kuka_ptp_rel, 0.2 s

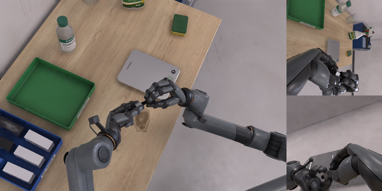R joints 32 8 -47 91 -7 30 75, 478 207 268, -11 99 6, 39 -1 92, 7, tips 18 36 122, 25 61 124, 6 60 123, -14 43 57. L joints -17 69 26 115 -62 59 -94, 471 252 269, 22 -98 1, -64 -14 76, 11, tips 16 -34 122, 25 -64 124, 6 -61 123, -13 -40 61. Torso joints 656. Camera 88 456 1223, 39 -22 -89, -35 -93 8

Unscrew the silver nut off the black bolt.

R: PTP_REL {A1 7.26, A2 -2.30, A3 0.91, A4 -13.49, A5 -1.70, A6 20.74, A7 -12.22}
R: GRIP(0.3)
R: SET_thumb({thumb_x -1.2, thumb_y 0.8, thumb_z -0.7})
R: SET_middle({middle_x 0.0, middle_y 1.1, middle_z 1.3})
L: PTP_REL {A1 4.72, A2 9.72, A3 -6.00, A4 -6.14, A5 9.50, A6 8.43, A7 12.81}
L: GRIP(0.0)
L: SET_thumb({thumb_x -1.0, thumb_y 2.0, thumb_z 2.0})
L: SET_index({index_x 0.0, index_y -1.0, index_z 1.0})
L: SET_middle({middle_x 0.0, middle_y -1.0, middle_z 1.0})
L: SET_ring({ring_x 0.0, ring_y 0.0, ring_z -1.9})
